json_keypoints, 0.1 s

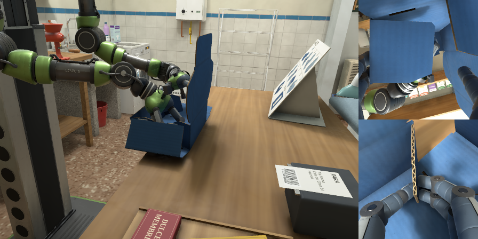R 541 -122 886, 60 -43 -67, -57 -82 1, 0, tips 0 -8 145, 12 6 144, -12 5 146. L 481 69 938, 10 -95 -31, 94 -1 34, 115, tips 0 66 146, 12 -66 146, -12 -66 147. Base. Camera 715 -779 1206, -23 90 -37, 97 25 3
{"right": {"points": [469.2, -70.7, 966.3, 547.2, -113.9, 885.4, 535.7, -130.4, 885.6], "thumb": [0.0, -8.3, 144.6], "index": [11.5, 5.7, 144.1], "middle": [-11.5, 5.2, 145.9]}, "left": {"points": [468.1, 182.6, 974.5, 544.1, 68.7, 960.5, 416.9, 69.4, 915.2], "thumb": [0.0, 65.8, 145.7], "index": [11.5, -66.4, 146.3], "middle": [-11.5, -66.0, 146.6]}, "base": [0.0, 0.0, 0.000]}

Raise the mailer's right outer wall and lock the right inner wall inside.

{"right": {"points": [468.8, -72.4, 955.0, 545.1, -115.3, 872.3, 533.7, -131.7, 872.7], "thumb": [0.0, 13.1, 133.3], "index": [11.5, -10.4, 136.3], "middle": [-11.5, -13.4, 135.4]}, "left": {"points": [468.6, 182.3, 974.4, 543.0, 68.5, 959.8, 419.3, 68.9, 915.9], "thumb": [0.0, 65.8, 145.8], "index": [11.5, -62.9, 147.2], "middle": [-11.5, -62.3, 147.5]}, "base": [0.0, -0.1, 0.000]}
